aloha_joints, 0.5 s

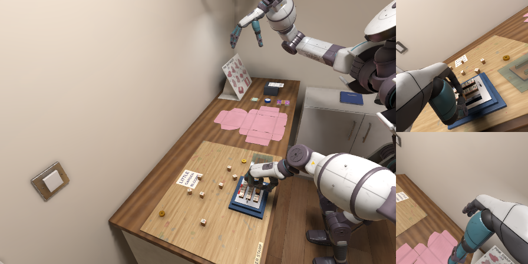R joints 115 60 -47 115 -101 107 -134, 620 -311 1375, 0 0 -100, 100 0 0, 119, tips 21 -14 152, 30 130 154, 6 130 155. L joints 115 80 -113 137 34 -52 68, 561 289 937, 10 -1 -99, -98 17 -10, 3, tips 24 -40 133, 27 -73 136, 9 -55 79. Torso joints 473. Base. Camera 642 915 1644, 19 -81 -56, -98 -18 -8
[2.010, 1.396, -1.965, 2.386, 0.590, -0.911, 1.180, 0.03, 0.024, -0.040, 0.133, 0.027, -0.073, 0.136, 0.009, -0.055, 0.079, 2.005, 1.052, -0.815, 2.002, -1.768, 1.863, -2.336, 1.00, 0.021, -0.014, 0.152, 0.030, 0.130, 0.154, 0.006, 0.130, 0.155, 0.473, 0.000, 0.000, 0.000]

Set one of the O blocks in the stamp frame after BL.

[1.999, 1.396, -1.966, 2.382, 0.578, -0.904, 1.184, 0.00, 0.025, -0.048, 0.130, 0.028, -0.066, 0.132, 0.009, -0.055, 0.079, 2.005, 1.052, -0.815, 2.002, -1.768, 1.863, -2.336, 1.00, 0.021, -0.014, 0.152, 0.030, 0.130, 0.154, 0.006, 0.130, 0.155, 0.473, 0.000, 0.000, 0.000]
